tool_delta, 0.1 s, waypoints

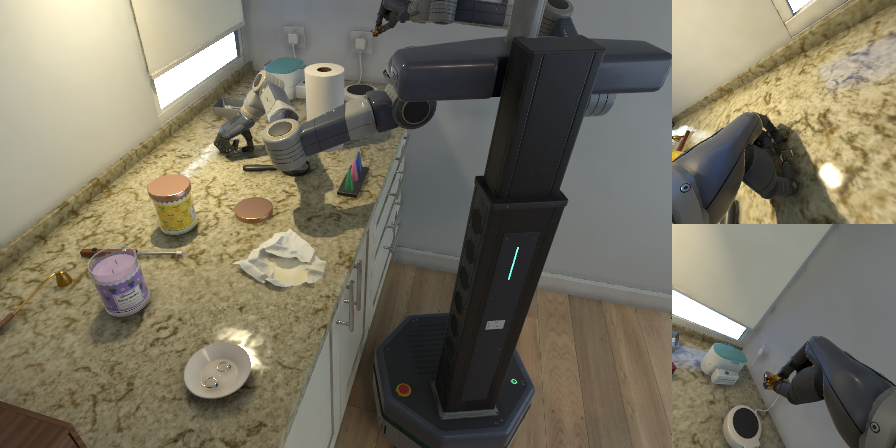R 129 381 1482, -41 76 50, -48 -65 59, 0, tips 15 37 125, 18 50 125, 6 45 63, -10 43 56, -22 42 51. L -304 682 1248, -1 100 1, 99 0 17, 20, tips 17 -23 106, 17 -72 107, 6 -43 74, -10 -40 66, -22 -39 59. Base. Camera 678, 0 61 80, 100 1 0

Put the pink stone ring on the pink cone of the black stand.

R500500500500500501500t502519493i502484493m500500500r500500500l501499501 L500501506500499500501t500500500i500501500m500500499r500500501l500500500
